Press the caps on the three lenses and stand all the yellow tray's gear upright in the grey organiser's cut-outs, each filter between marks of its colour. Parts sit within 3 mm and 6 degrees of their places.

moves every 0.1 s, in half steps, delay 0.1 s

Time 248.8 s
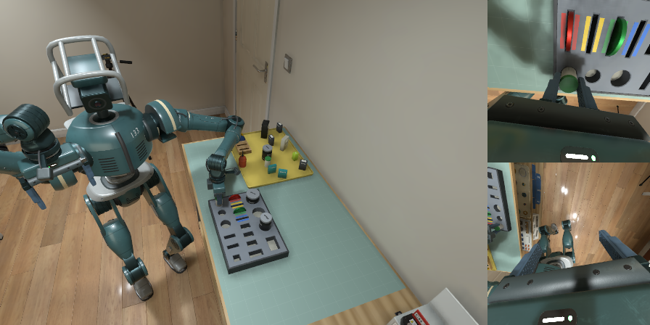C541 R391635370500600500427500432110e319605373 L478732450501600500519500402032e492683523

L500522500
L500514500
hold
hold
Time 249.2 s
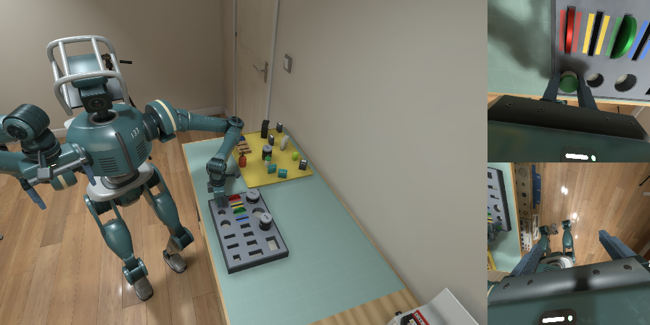C541 R391635370500600500427500432110e319605373 L478735450501600500519500402032e491684524

L500502500500500500510
L500502500500500500509
hold
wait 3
L500496500
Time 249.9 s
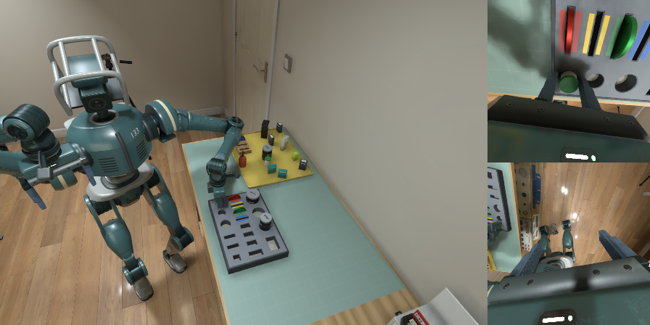C541 R391635370500600500427500432110e319605373 L478736450501600500519500402041e491684524

L500482500
L500462500
L499432498
L499408498
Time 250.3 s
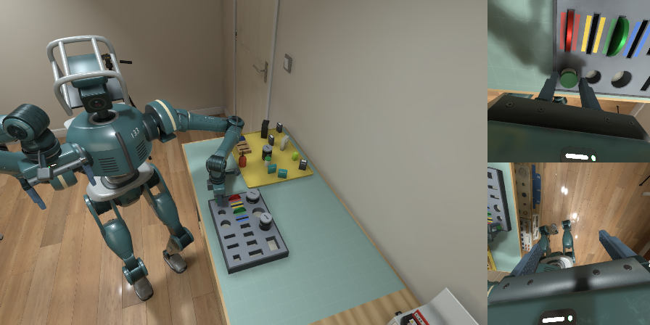C541 R391635370500600500427500432110e319605373 L478728450501600500519500402041e492682523

L499398498
L500404500e514462484
L500434500e511464491
L500464500501498502500e506474494
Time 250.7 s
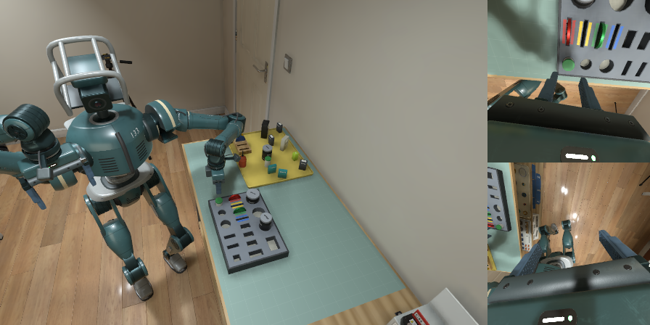C541 R391635370500600500427500432110e319605373 L478709450501600500519500402041e494675520

L500486500
hold
hold
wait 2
L508500505
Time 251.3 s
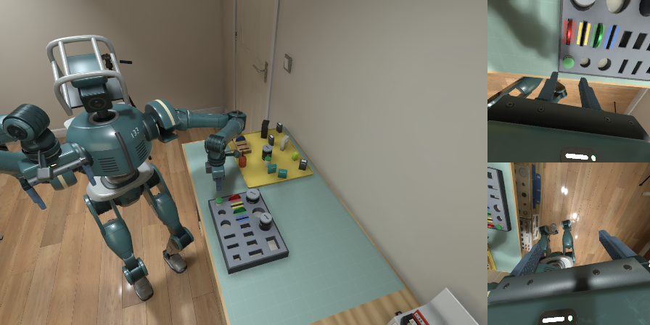C541 R391635370500600500427500432110e319605373 L478707450500600500520500402041e495673520

L520500513501500497500
L534498524502500496500
L546496535504500495500e491478539
L559494548507500496500e487472551
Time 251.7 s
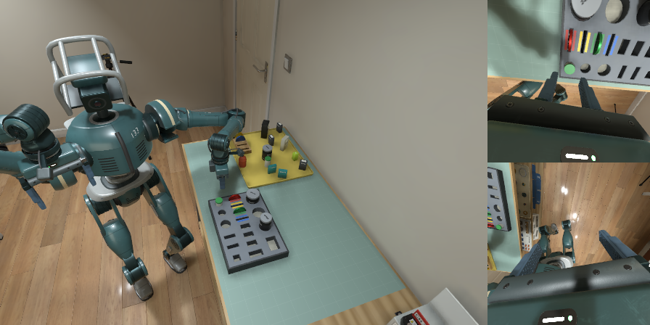C541 R391636370500600500427500432110e319605373 L484707454502600502520501402041e494671525

L570490562507500496500e480470562
L576488575507500496500e473470569
L578486590507498496500e466468576
L580484608507498496500
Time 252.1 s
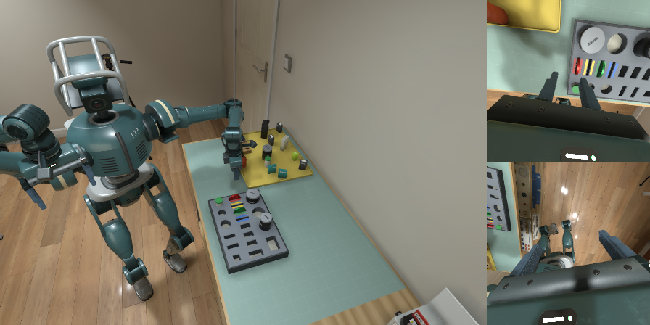C541 R391635370500600500427500432110e319605373 L500705470505600507520505402041e488665539

L575484623505498497500
L569482639506496498500
L560480651e428476584
L546482658503496501500e421484576
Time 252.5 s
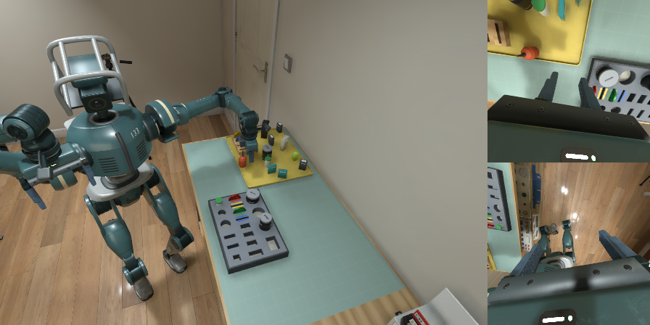C541 R391635370500600500427500432110e319605373 L514701498506599510522509403041e475659556

L530486666500496500500e410490574
L511492671499496503500e405496567
L494496670498496504500e400498559
L479502665497496502500e399502550
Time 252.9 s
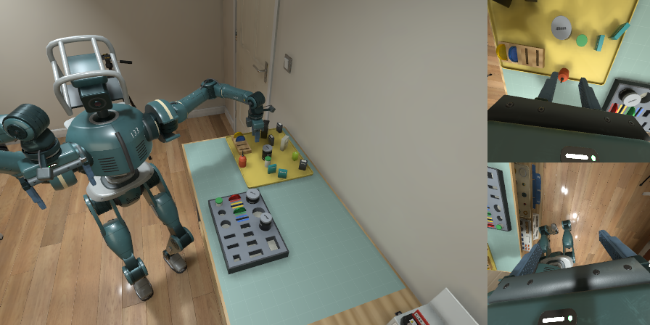C541 R391635370500600500427500432110e319605373 L517699533503600509525508404041e456658570

L464506653497496502500e404508539
L455510638495496503500e412514530
L448516623494496502500e415518523
L444518606494498502500e424518518
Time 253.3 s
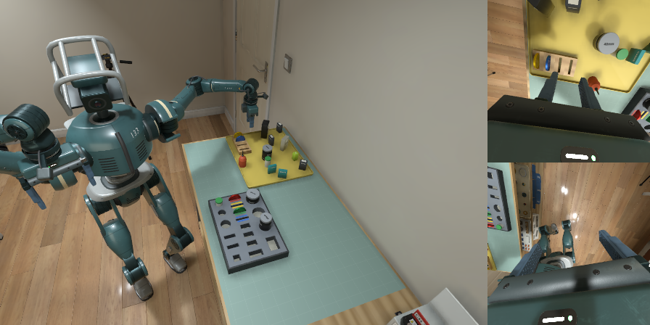C541 R391636370500600500427500432110e319605373 L509701562502600505528504404041e437660577

L445518589494498502500e435510510
L452518570495498503500e447510505
L462516552497498502500e462510503
L472512534498498501500
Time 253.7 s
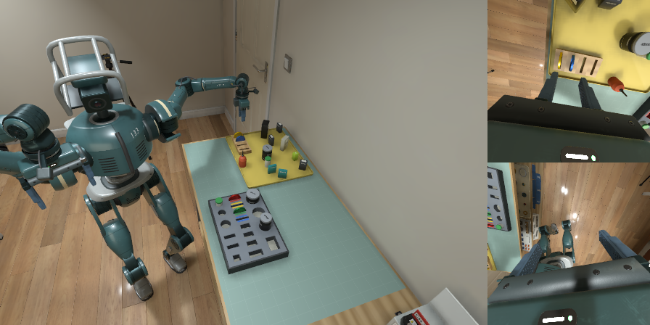C541 R391635370500600500427500432110e319605373 L499705578500600501530501404041e425663579

L484506520
L493502507500500500500
hold
hold
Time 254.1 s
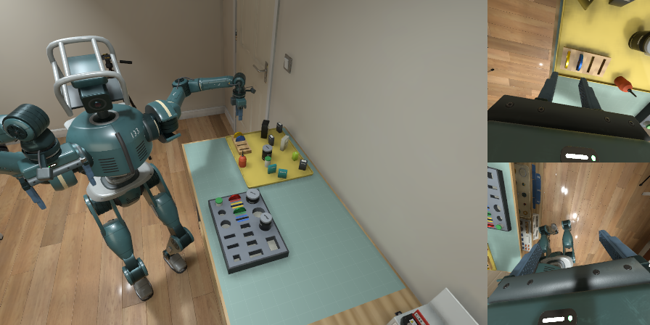C541 R391635370500600500427500432110e319605373 L496706580500600500530500405041e423663579

hold
L500500500
L499508503
L498540504
L498574504
L499586503e492532498
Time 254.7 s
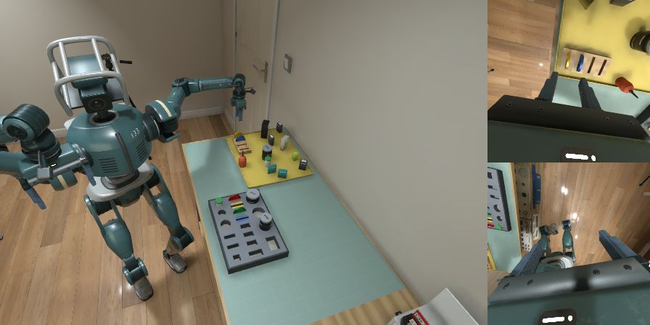C541 R391635370500600500427500432110e319605373 L496711581500600500530500405041e422665579

L500580500500500500480e496532498
L500558500e499520498
L500536500e502512499
hold
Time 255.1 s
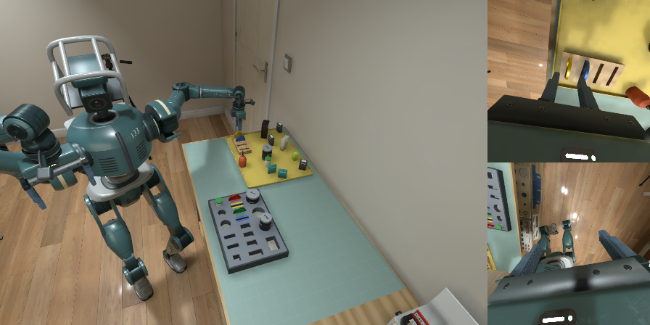C541 R391635370500600500427500432110e319605373 L496726581500600500530500405026e422670579

L500504500
hold
hold
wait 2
L498512501502498499500
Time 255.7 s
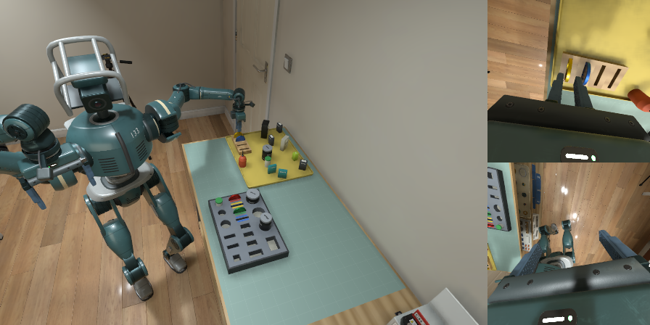C541 R391635370500600500427500432110e319605373 L496727581500600500530500405021e422670579

L499526503
L499538503500498500500
L500540500
L500530500
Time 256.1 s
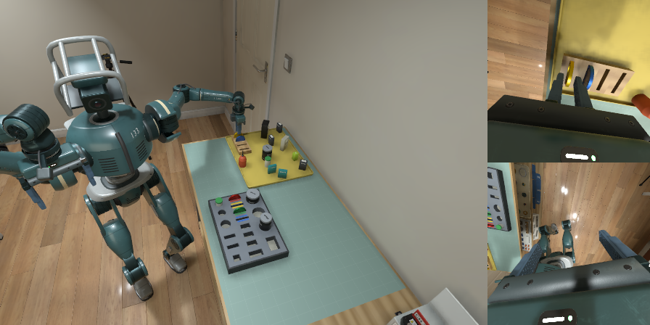C541 R391635370500600500427500432110e319605373 L496734581500600501531501405021e422672579

L502516499
L500508500
hold
hold
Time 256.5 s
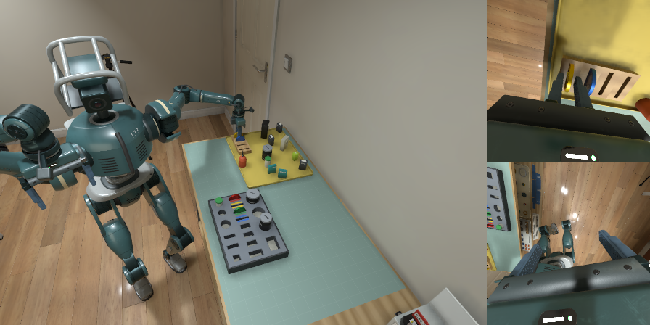C541 R391635370500600500427500432110e319605373 L496737581500600501531501405021e422672579

L500498500500500500486
hold
hold
hold
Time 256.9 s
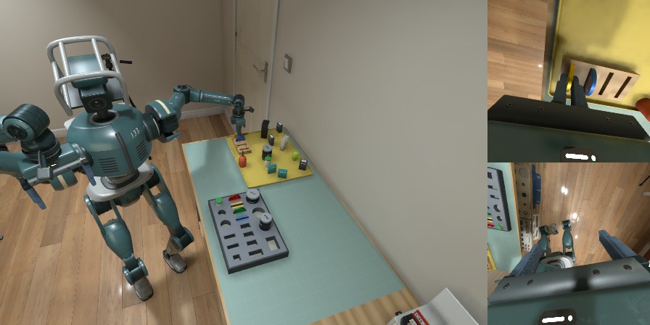C541 R391635370500600500427500432110e319605373 L496736581500600501531501405007e422672579

hold
hold
L500484500500500500497e497502499
L502466499e496494500
L500440496e497484502
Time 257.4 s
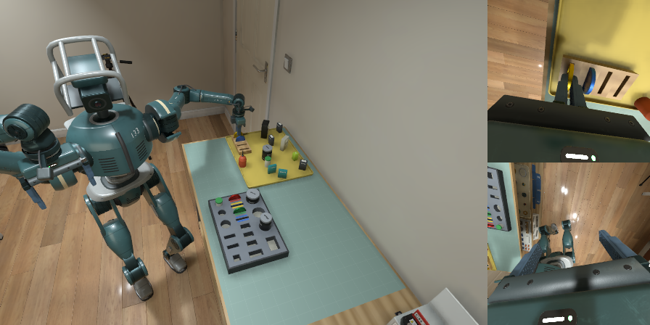C541 R391635370500600500427500432110e319605373 L496733581500600501531501405006e422672579

L501424487500500500507e499478503
L500420460
L502430428
L502446406500500500500
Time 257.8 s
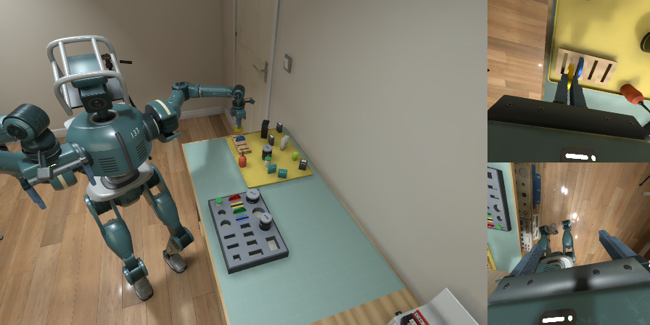C541 R391635370500600500427500432110e319605373 L496718573501600501531501405006e422667579

L501458397e517494501
L501470393499500498500e529504498
L502476392
L503482389
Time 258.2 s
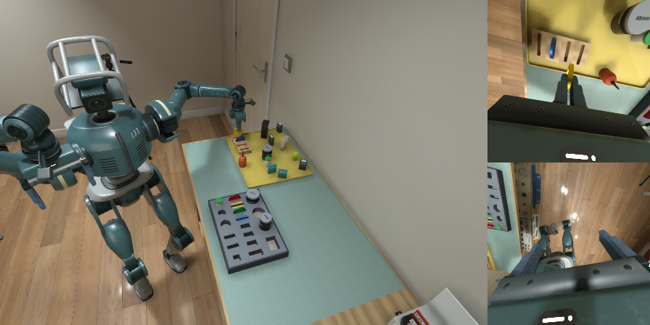C541 R391635370500600500427500432110e319605373 L496711554502600501531501405006e425667579

L501486390500500500500
L501488390e565498490
L502492387499500498500e573502484
L503494389
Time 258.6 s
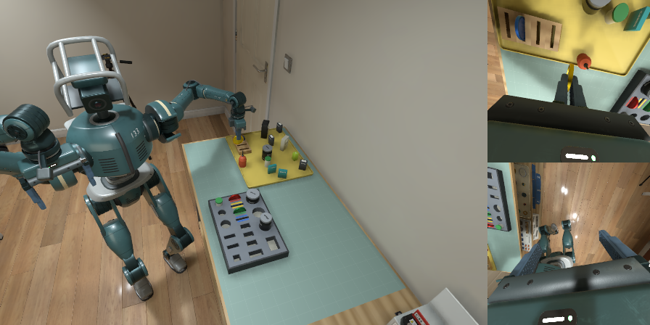C541 R391636370500600500427500432110e320606374 L497708528502600502531501405006e441665576

L502496387499500498500
L502500387
L502502387
L503504389499500498500
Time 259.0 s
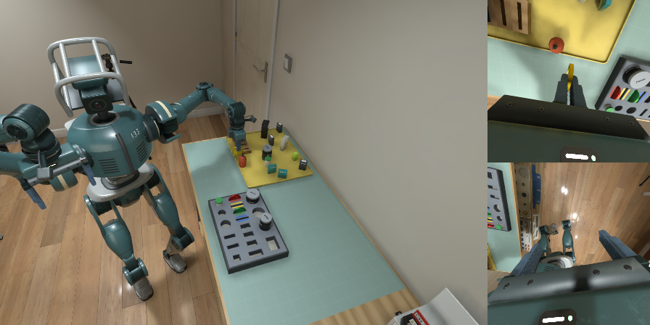C541 R391635370500600500427500432110e320606374 L497707505503600502531500405006e459663569

L500506388501500497500
L501508390
L501512390e585492418
L504518391e576492411
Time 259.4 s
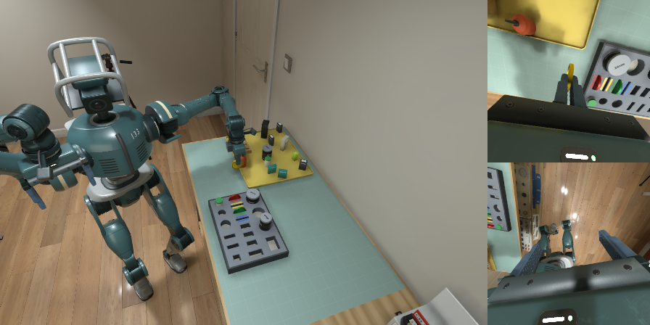C541 R391635370500600500427500432110e319606373 L497709482504600502531501405006e478662553

L501522390499500498500e569494407
Re499498498 L501530393e561500402
L501536397e552504403
L503546411501500497500e540508413
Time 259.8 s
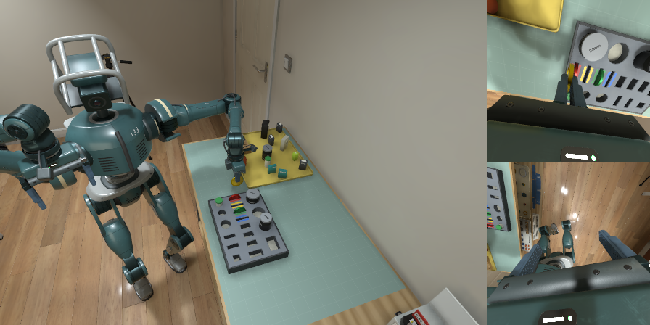C541 R391636370500600500427500432110e319605373 L497715459505600502531501405006e491661532

L503550430
L502544458
L502534480
L501518494
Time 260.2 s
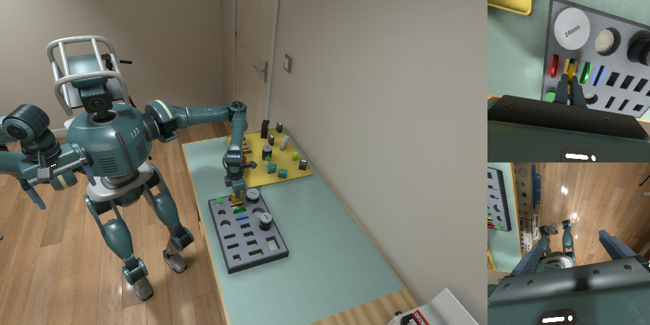C541 R391635370500600500427500432110e319605373 L498724449506600503531501405006e495664522

hold
hold
hold
L500506500
L501510502497500499500
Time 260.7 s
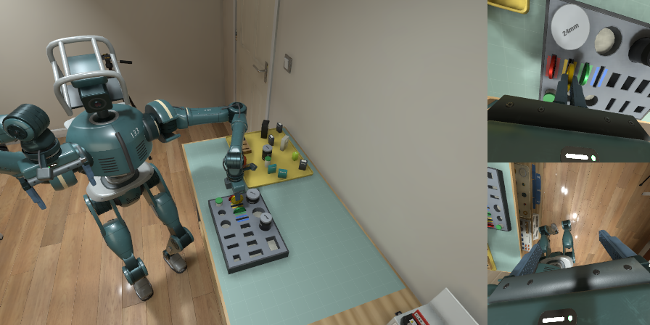C541 R391635370500600500427500432110e319605373 L498725449506600502531500405006e495664522

L501514502
L499516503
L500522500
L499528498
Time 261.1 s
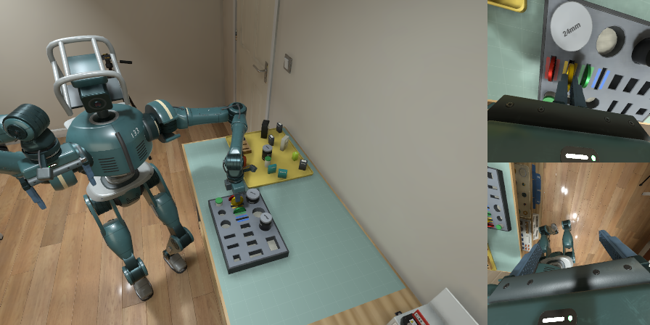C541 R391635370500600500427500432110e319605373 L498729449506600501531499405006e495665522

L500530500
L500526500
L500520500
L500514500
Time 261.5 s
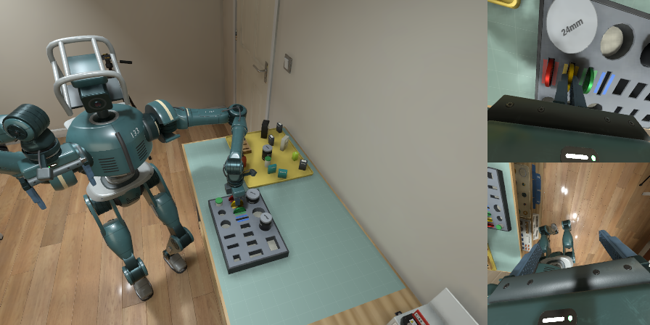C541 R391635370500600500427500432110e319605373 L498735449506600501531499405006e495667522

hold
L500502500
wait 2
L500502500500500500510
L500502500500500500509
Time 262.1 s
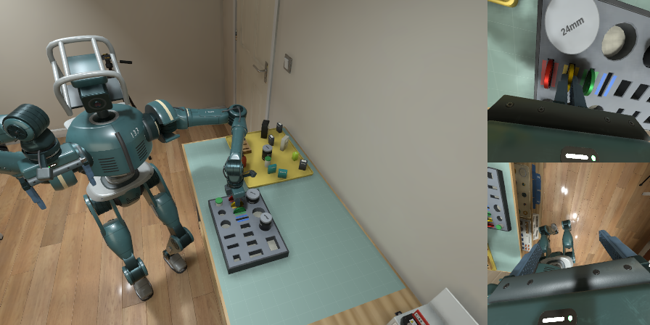C541 R391635370500600500427500432110e319605373 L498735449506600501531499405010e495667522

hold
hold
L500492500
L500478500
